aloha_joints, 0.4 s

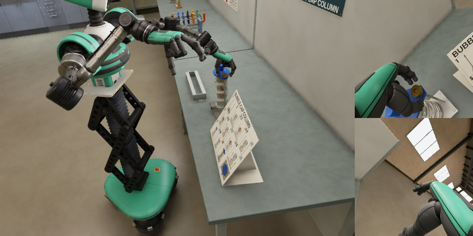R joints 75 70 -40 105 47 -75 29, 552 -405 1399, 47 -25 -85, 86 -8 50, 96, tips 15 -10 123, 24 103 125, 6 103 125, -10 40 66, -22 39 59. L joints 75 40 -79 91 46 -72 64, 591 161 1079, 1 0 -100, -99 -17 -1, 44, tips 15 -17 124, 24 -77 125, 6 -76 125, -10 -40 66, -22 -39 59. Torso joints 406. Base. Camera 765 -1127 1740, -28 76 -58, 96 27 -11
[1.317, 0.703, -1.383, 1.580, 0.797, -1.264, 1.117, 0.46, 0.015, -0.017, 0.124, 0.024, -0.077, 0.125, 0.006, -0.076, 0.125, -0.010, -0.040, 0.066, -0.022, -0.039, 0.059, 1.309, 1.219, -0.693, 1.837, 0.826, -1.301, 0.506, 1.00, 0.015, -0.010, 0.123, 0.024, 0.103, 0.125, 0.006, 0.103, 0.125, -0.010, 0.040, 0.066, -0.022, 0.039, 0.059, 0.406, 0.000, 0.000, 0.000]

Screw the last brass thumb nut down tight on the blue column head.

[1.320, 0.686, -1.385, 1.570, 0.783, -1.301, 1.150, 0.46, 0.015, -0.017, 0.124, 0.024, -0.077, 0.125, 0.006, -0.077, 0.126, -0.010, -0.040, 0.066, -0.021, -0.039, 0.059, 1.308, 1.220, -0.693, 1.836, 0.828, -1.299, 0.505, 1.00, 0.015, -0.009, 0.124, 0.024, 0.103, 0.125, 0.006, 0.103, 0.125, -0.010, 0.040, 0.066, -0.021, 0.039, 0.059, 0.406, 0.000, 0.000, 0.000]
